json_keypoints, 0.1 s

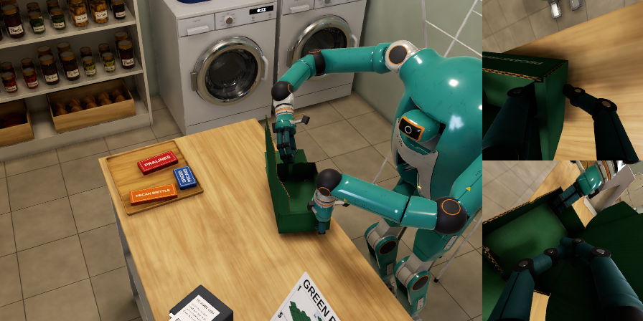R 506 -130 988, 27 80 -54, 66 25 71, 0, tips 0 -1 141, 12 4 146, -12 3 146. L 514 69 890, -8 -23 -97, 32 92 -24, 3, tips 0 7 142, 12 -13 146, -12 -13 146. Base. Camera 1157 926 2044, -32 -69 -65, -91 41 0
{"right": {"points": [473.4, -225.0, 1052.5, 499.6, -132.1, 980.6, 512.9, -127.1, 994.7], "thumb": [0.0, -1.0, 140.7], "index": [11.5, 4.1, 145.7], "middle": [-11.5, 2.7, 145.6]}, "left": {"points": [523.9, 96.4, 1005.9, 517.5, 79.5, 886.8, 510.3, 58.6, 892.3], "thumb": [0.0, 7.3, 142.1], "index": [11.5, -12.7, 146.1], "middle": [-11.5, -12.6, 146.3]}, "base": [0.0, 0.0, 0.000]}

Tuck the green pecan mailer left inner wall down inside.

{"right": {"points": [489.2, -195.2, 1061.4, 515.0, -113.1, 977.2, 524.4, -103.3, 991.9], "thumb": [0.0, -7.0, 142.7], "index": [11.5, 5.3, 146.8], "middle": [-11.5, 5.1, 146.7]}, "left": {"points": [523.9, 96.8, 1005.7, 516.9, 78.3, 886.9, 510.6, 59.9, 891.8], "thumb": [0.0, -8.8, 133.8], "index": [11.5, 7.1, 136.3], "middle": [-11.5, 7.2, 135.5]}, "base": [0.1, 0.0, 0.000]}
